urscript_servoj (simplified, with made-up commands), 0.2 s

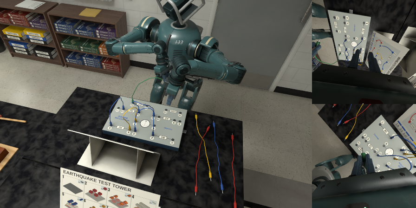R joints 93 5 -74 108 -90 86 22, 319 123 1087, 6 35 -93, 99 -14 1, 12. L joints 113 46 -88 82 -71 103 -34, 500 247 1174, 5 -14 -99, 97 26 1, 26. Torso joints 407. Base. Camera 1106 581 1883, -56 -38 -73, -58 81 2
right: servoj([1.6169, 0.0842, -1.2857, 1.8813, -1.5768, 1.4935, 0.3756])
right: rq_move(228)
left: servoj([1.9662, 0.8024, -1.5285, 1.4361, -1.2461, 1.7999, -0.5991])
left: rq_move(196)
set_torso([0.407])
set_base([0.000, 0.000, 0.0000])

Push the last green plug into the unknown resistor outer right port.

right: servoj([1.6838, 0.1143, -1.3019, 1.8681, -1.5218, 1.6088, 0.6297])
right: rq_move(255)
